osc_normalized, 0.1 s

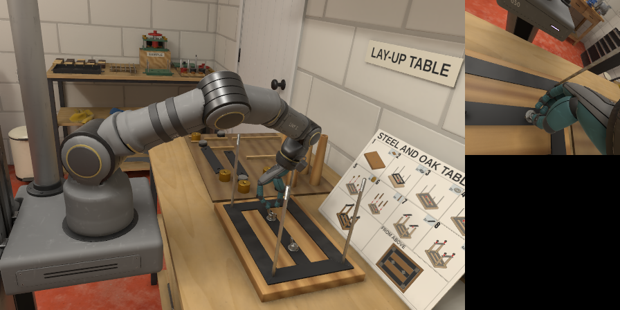R 491 63 77, 19 -22 -96, -80 52 -28, 11, tips 13 29 103, 19 52 105, 5 52 104. Base. Camera 90 -668 571, 32 86 -40, 95 -31 9

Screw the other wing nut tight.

[0.002, -0.001, -0.031, 0.001, 0.001, 0.080, 0.64, -0.004, -0.047, 0.017, 0.004, 0.018, 0.008, 0.000, 0.018, 0.008, 0.000, 0.000, 0.000]
